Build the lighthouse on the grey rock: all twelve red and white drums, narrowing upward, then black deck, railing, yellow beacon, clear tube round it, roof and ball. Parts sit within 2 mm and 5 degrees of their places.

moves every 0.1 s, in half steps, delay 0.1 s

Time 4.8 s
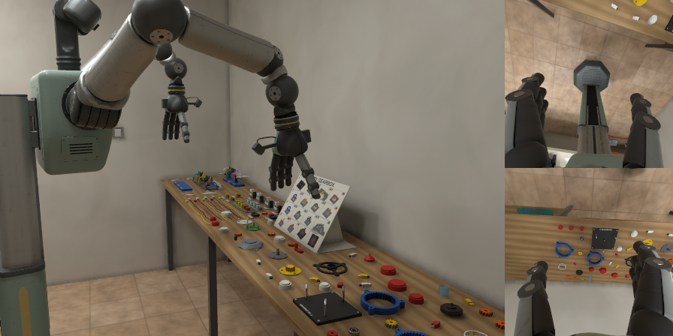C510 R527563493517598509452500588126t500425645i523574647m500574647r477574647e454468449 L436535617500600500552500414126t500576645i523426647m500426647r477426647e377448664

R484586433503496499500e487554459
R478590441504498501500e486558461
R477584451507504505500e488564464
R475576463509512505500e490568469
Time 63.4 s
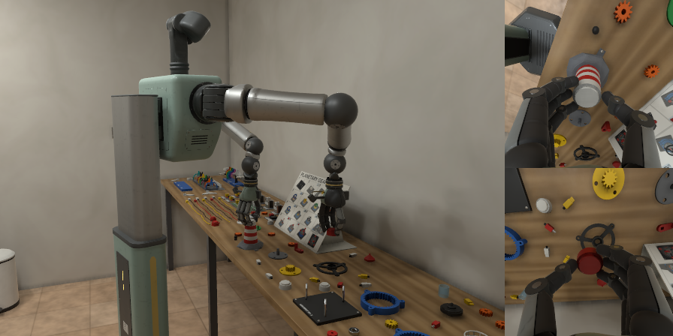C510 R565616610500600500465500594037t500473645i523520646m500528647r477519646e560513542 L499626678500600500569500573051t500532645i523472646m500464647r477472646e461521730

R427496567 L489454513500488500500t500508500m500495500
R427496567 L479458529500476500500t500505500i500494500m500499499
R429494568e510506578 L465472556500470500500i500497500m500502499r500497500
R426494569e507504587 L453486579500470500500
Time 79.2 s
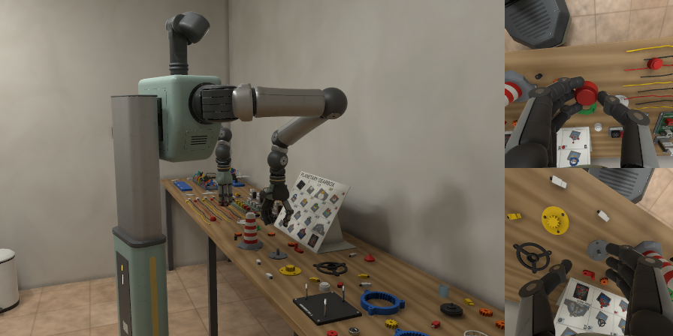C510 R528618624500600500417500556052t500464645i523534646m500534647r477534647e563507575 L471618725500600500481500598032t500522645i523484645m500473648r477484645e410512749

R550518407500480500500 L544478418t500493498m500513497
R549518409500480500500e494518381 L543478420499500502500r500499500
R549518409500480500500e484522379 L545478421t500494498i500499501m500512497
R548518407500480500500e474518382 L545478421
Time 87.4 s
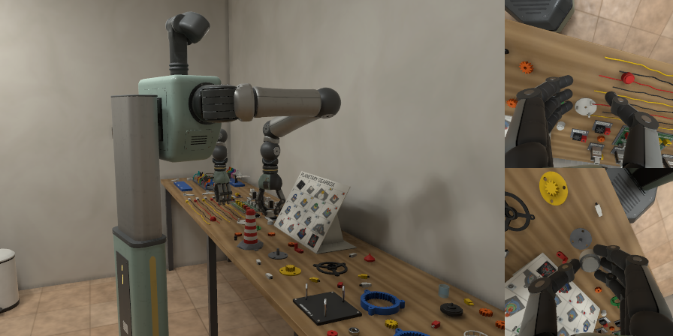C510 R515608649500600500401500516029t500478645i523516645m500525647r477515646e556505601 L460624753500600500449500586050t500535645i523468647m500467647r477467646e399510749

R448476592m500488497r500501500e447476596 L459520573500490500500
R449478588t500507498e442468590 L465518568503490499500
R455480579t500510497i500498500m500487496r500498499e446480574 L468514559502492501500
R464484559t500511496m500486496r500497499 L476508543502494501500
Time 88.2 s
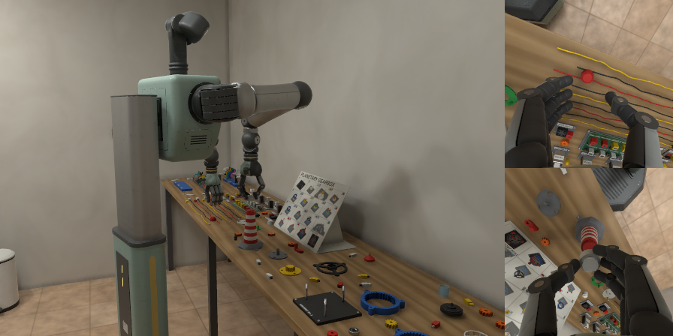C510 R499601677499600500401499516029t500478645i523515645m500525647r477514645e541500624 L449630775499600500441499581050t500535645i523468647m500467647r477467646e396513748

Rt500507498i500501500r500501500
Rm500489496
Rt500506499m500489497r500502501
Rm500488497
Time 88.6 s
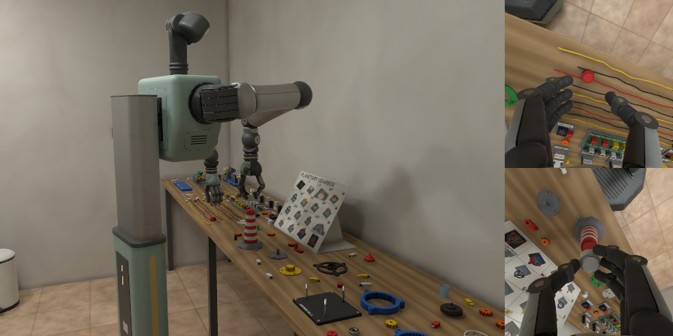C510 R499601677499600500401499516029t500478645i523515645m500525647r477515645e541500624 L449630774500600500441500581050t500535645i523468647m500467647r477467646e396513748

R502500494m500487496 L501496496
R503500492t500507498i500501500m500489497 L502496494
Rt500506498m500490497
hold
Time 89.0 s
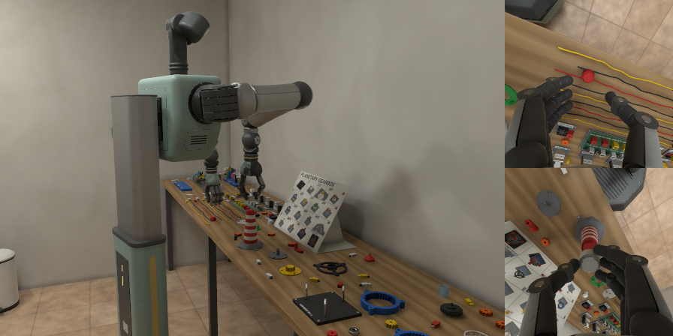C510 R500602677499600500401499516029t500477645i523516645m500524647r477516646e542500624 L449630774500600500441500581050t500535645i523468647m500467647r477467646e396513748

Rt500505499i500501501m500491498r500501500
Rt500506498
R499510497m500490497 L501512498t500497500i500502500m500503500r500503500
R497530497 L501532498t500493499i500504500m500504500
R497542497 L501558498t500499500i500502500m500501500r500501500
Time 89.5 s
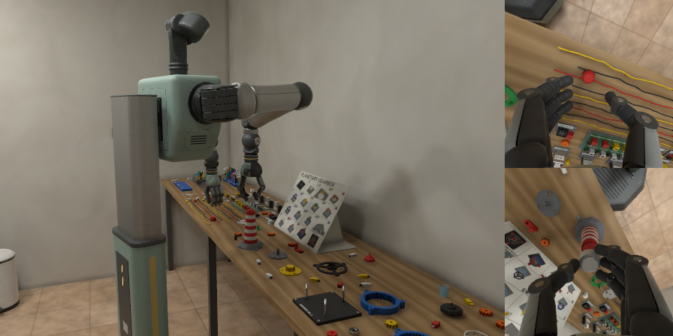C510 R499606677499600500401499516029t500477645i523517646m500524647r477517646e541502624 L449636774500600500441500581045t500531645i523470647m500469647r477469646e398515748

R499542497 L500578500t500496500i500502500m500502500r500502500
R499534497501500498500i500499499m500489497r500499500 L499578497t500500501i500500501m500501500r500501500
R499522497t500507498 L499556497i500499500
R499510496 L499530497t500501500i500499500
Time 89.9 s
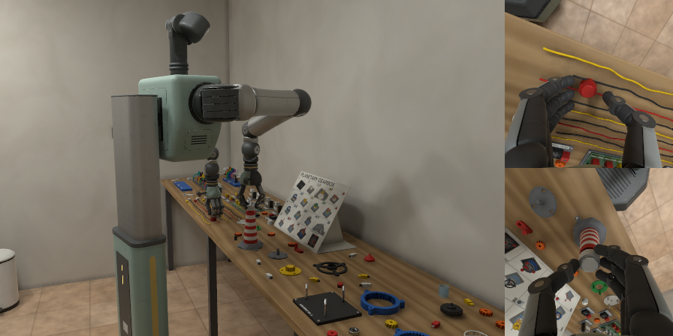C510 R499613677500600500401500516029t500477645i523516645m500524647r477516646e540507626 L449651775500600500441500581043t500531645i523470647m500470647r477470646e405523748

R499502496 L499510497i500500499
hold
Rt500508498 L499496496
hold
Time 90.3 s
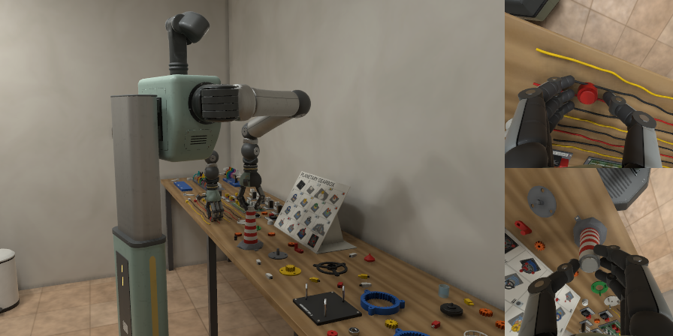C510 R499613677500600501401500516029t500477645i523516645m500524647r477516646e540507626 L449651775500600500441500581044t500531645i523470646m500470647r477470646e405524748

Rt500507498
Rt500503499m500495499 L499498497t500496500i500503500m500504500r500503500
R498498495497500501500t500499500m500500501 Lt500493500i500507500m500508500r500507500
Ri500501500m500501500r500501500 L499500497499500502500t500490500i500510500m500510500r500510500
R499500497 Lt500495500i500509500m500505500r500510500
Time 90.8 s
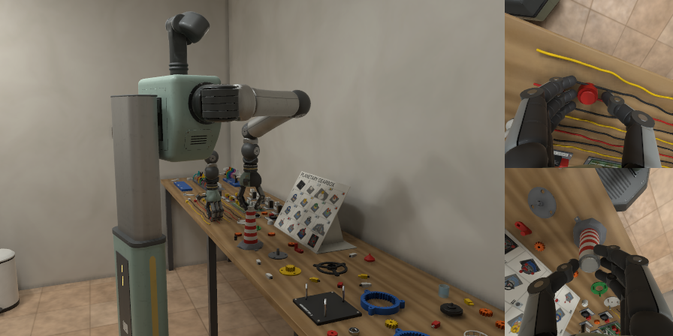C510 R499613677500600499401500516032t500476645i523516645m500525648r477516646e540508626 L449652775500600500441500581032t500526645i523476646m500477647r477476646e406524748

Rt500499500i500502500m500501499r500502500 L501498498t500495500i500504500m500505500r500504500
Rt500498500i500503500m500502500r500503500 Lt500499499i500499500m500501499r500499500
R499484497t500494500i500507500m500505500r500507500 L499496497t500486495i500504498m500508497r500504498
R499464496t500492500i500511501m500507500r500511501 L499494497t500475489i500511496m500515495r500511496
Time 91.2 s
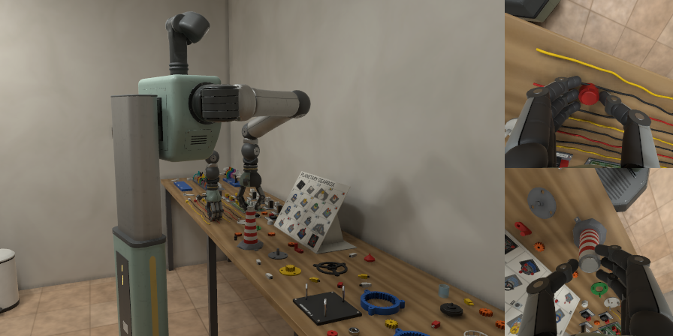C510 R499611677500600499401500516038t500472646i523521645m500529647r477521646e540507626 L449651775499600500441500581027t500521644i523482645m500477647r477482645e406524748

R512456485500502500500t500490499i500513501m500509499r500514500 L499486497t500469485i500515495m500520493r500515495
R527458467500504500500t500490499i500514501m500510499r500514500 L499476497t500474487m500523492e499482502
R547470447t500489499i500513500m500511499r500513500 L499462496t500479490m500531489r500508498
R564486427500502500500t500492500i500509500m500507500e551480429 L502450494t500485494i500502500m500527492r500501500
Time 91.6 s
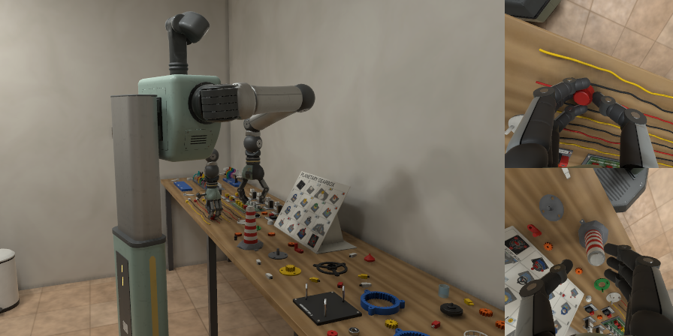C510 R506603669500600500402500518061t500461645i523537646m500540646r477537646e546501618 L449646774500600500441500581025t500512641i523494641m500470648r477495641e404521748

R574500418500504500500m500503500e553484417 L504440489t500490497i500498502m500525493r500498501
R575508414m500499500 L507430481t500492498i500496502m500523494r500496502
R575514414500502500500t500499500 L509430469t500495499i500495502m500521495r500496502
R573516416500502500500 L513438458t500497499i500495502m500519495r500495502
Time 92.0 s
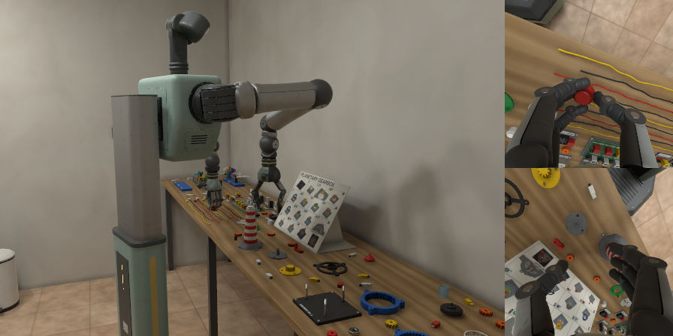C510 R521605653500600500402500520065t500458645i523540646m500541646r477540646e557500598 L451633771500600500441500581026t500515643i523491643m500471648r477492643e397514748

R573518416500504500500 L518446449t500498500i500495502m500517496r500495502
R572518417e524498404 L520452444t500499500i500495502m500515497r500495502
R575516416500502500500 L522456438t500499500i500496501m500513497
R574516418500502500500 L521462435t500499499i500496501r500496501
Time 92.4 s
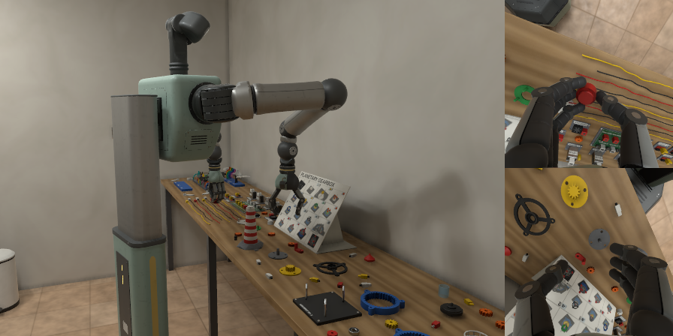C510 R540609632499600500403499522065t500458645i523540646m500541646r477540646e563500576 L456622757500600500441500581028t500520645i523485645m500475648r477487645e394511748

R572516417500504500500 L522466433m500510497r500496501e514488503
R573518414 L525470430t500498499e522490504
R574518418500502500500e494518411 L525474430t500494498i500501500m500511497r500499500e524492504
R575518416498504499500e489524411 L525476430t500489496i500503499m500513496r500502499e527494503
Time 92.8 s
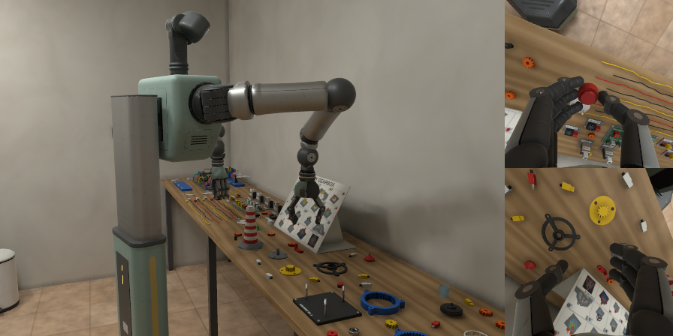C510 R556614614499600500403499525065t500458645i523540646m500541646r477540646e562502554 L461615742500600500441500581028t500522645i523484646m500477647r477484646e397509749

R573516416 L523476430t500486495i500504499m500514496r500504499e535494504
R572516417501502498500e482518426 L523476430r500504499e537492505
R573516420501504498500e482522432 L522476432m500515495
R575518416500504500500 L525474430m500516495
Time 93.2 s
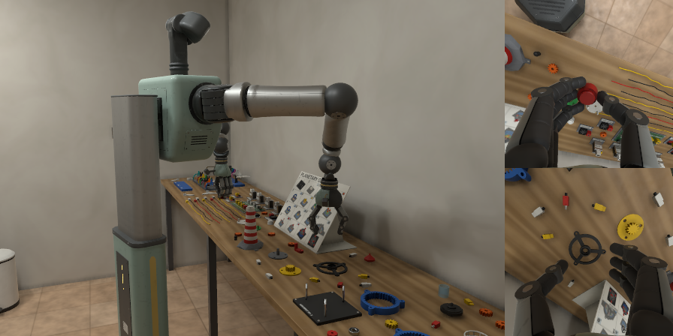C510 R571617598500600500404500527065t500458645i523540646m500541646r477540646e558507537 L466611729500600500441500581027t500520644i523487645m500476648r477488645e404507749

R575518416 L525474430t500490497m500514496
R574516418501502498500 L522476432t500491497r500499500
R572516417501504498500 L522476432t500492498i500499500m500513496
R571516419500504500500 L522476432
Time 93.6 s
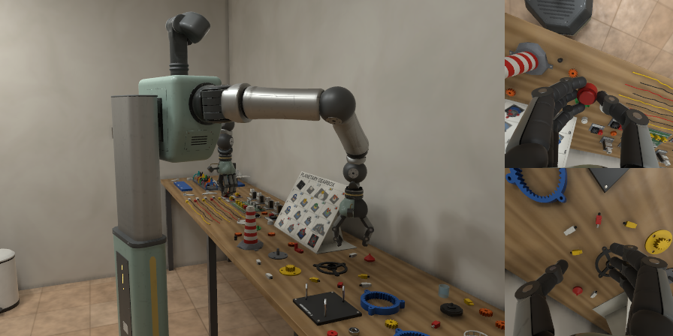C510 R589622578499600500404499529065t500458645i523540646m500541646r477540646e554509527 L473605712500600500441500581027t500520645i523487645m500476648r477487645e415506749

R571516419498504499500e499504497 L522476432t500493498m500514496e572476490
R574516418e501510503 L522476432e577462485
R573516420501502498500e502518507 L522478438r500499501e568474482
R572518417501504498500 L518480445e560486481
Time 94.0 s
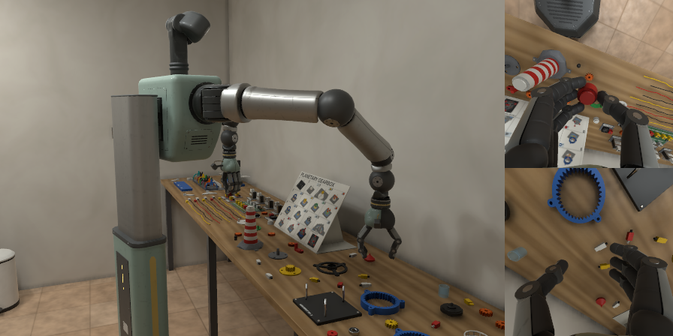C510 R604625562499600500405499531065t500458645i523540646m500541646r477540646e554511527 L477601699500600500441500581027t500521645i523486645m500476648r477487645e430500746

R571514421 L512484455t500493498
R569512427499502497500 L509488469
R557510435498504499500 L504494482t500494498i500499500m500513496
R543508452 Lm500512496
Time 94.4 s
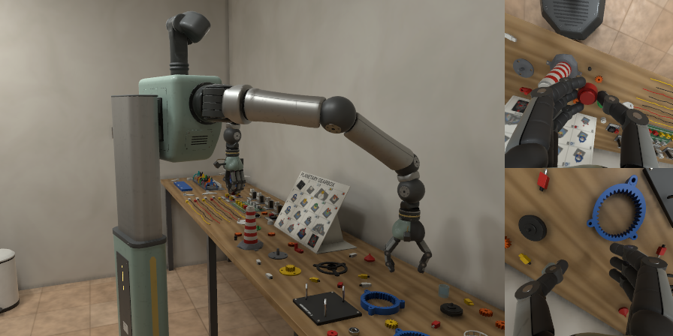C510 R619629545499600500406499533065t500458645i523540646m500541646r477540646e556516534 L480598692500600500441500581027t500521645i523486645m500476648r477486646e438499744

R525504471e506530532
Lm500513496
hold
Lt500491497i500501500m500514496
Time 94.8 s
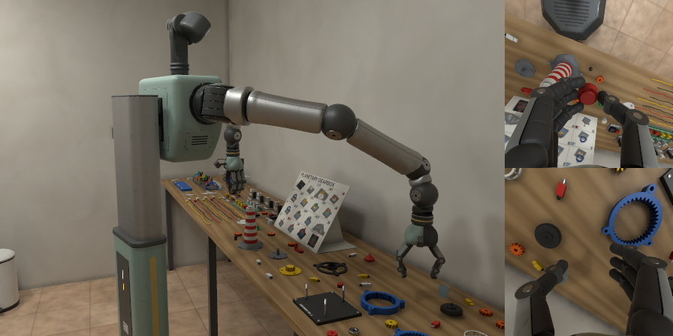C510 R623630542499600500406499533065t500458645i523540646m500541646r477540646e557519537 L480598692500600500441500581027t500521645i523485645m500477647r477486646e438499744

Lr500501499
hold
hold
R494496504 L497500503
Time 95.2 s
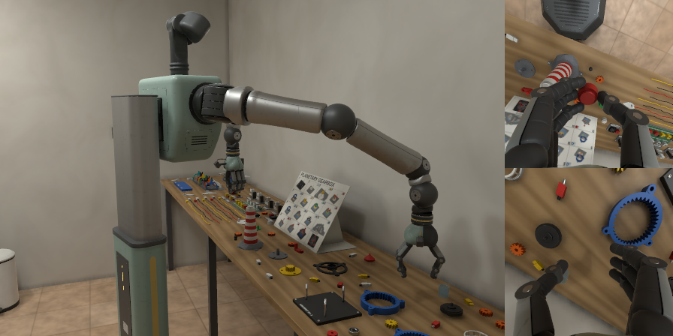C510 R623630542499600500406500534065t500458645i523540646m500541646r477540646e557519537 L480598692500600500441500581027t500521645i523486645m500477647r477487645e438499744

hold
L495500502
hold
hold
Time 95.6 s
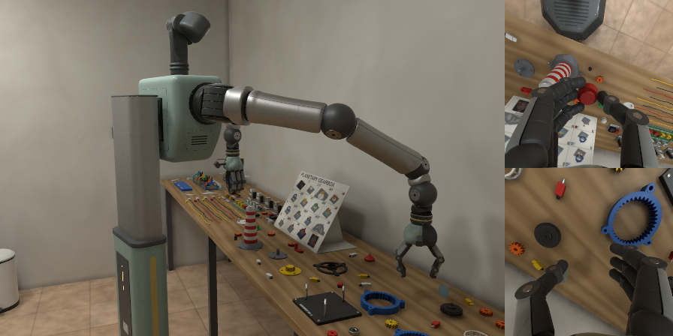C510 R622630542500600499406500534065t500458645i523540646m500541646r477540646e557519536 L480599692500600500441500581027t500521645i523486645m500477647r477487645e437499744

hold
B502494500
B506482500
B510468499
B512459499
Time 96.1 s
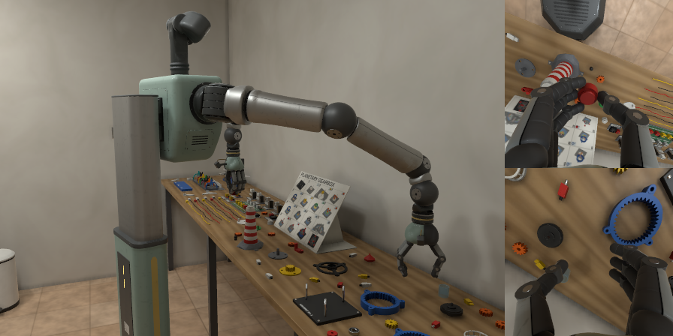C510 R627628538500600499406500534065t500458645i523540646m500541646r477540646e563519532 L485599689501600499441501581027t500521645i523486645m500477647r477487645e444499739

B513458499
B511466499
B506481499
hold
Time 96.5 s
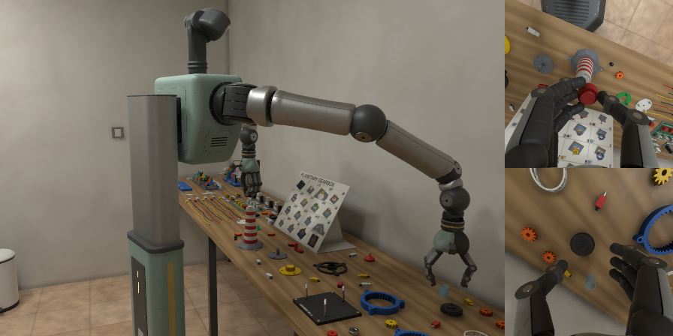C510 R641632526499600500406499534065t500458645i523540646m500541646r477540646e575519522 L500598677499600501441499581027t500521645i523486645m500477647r477487645e456499730

hold
hold
hold
hold
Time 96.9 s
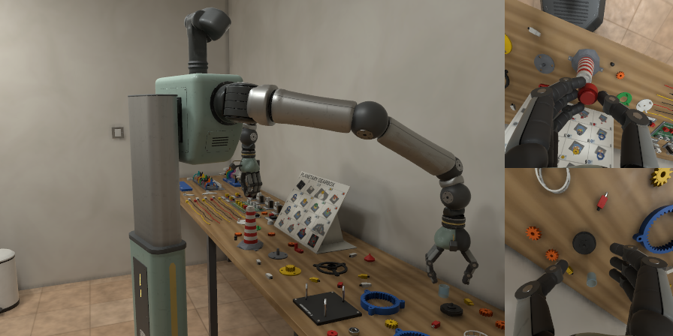C510 R639629529500600499406500534065t500458645i523540646m500541646r477540646e575519522 L497599679500600500441501581027t500521645i523486645m500477647r477487645e455499731

hold
hold
L493498502
hold
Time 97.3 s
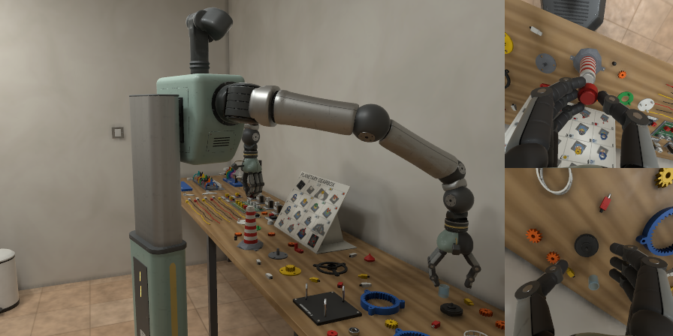C510 R640630527499600500406499534065t500458645i523540646m500541646r477540646e575519522 L499598678500600500441500581027t500521645i523486645m500477647r477487645e456499730

hold
R503520499t500497500i500504500m500503500r500504500 L499518496
R508544496 L501538492
R508568496 L498546493
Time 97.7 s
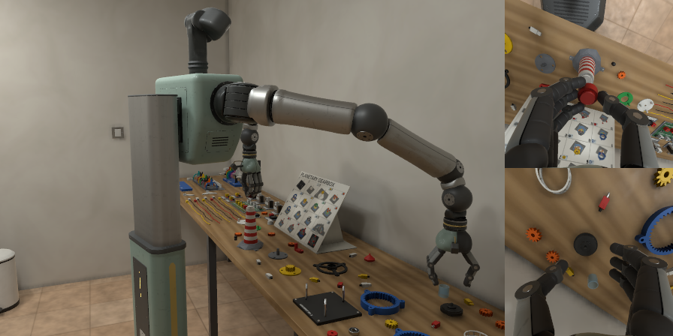C510 R640633527499600500406500534067t500457645i523541646m500542646r477542646e576523526 L498601678500600500441500581027t500521645i523486645m500477647r477487645e458502730

R505578498 L497542497
R501566498 L496530501
R497544501 L496518501
R496520501 L496508499
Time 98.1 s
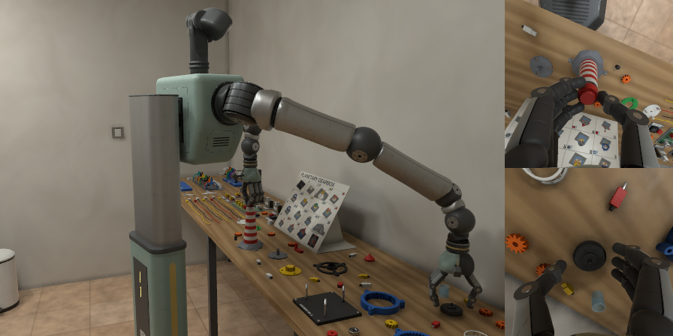C510 R642649527499600500406499534070t500455645i523543646m500543646r477543646e573540540 L498610677500600500441500581027t500521645i523486645m500477647r477487645e459507730

hold
hold
hold
hold
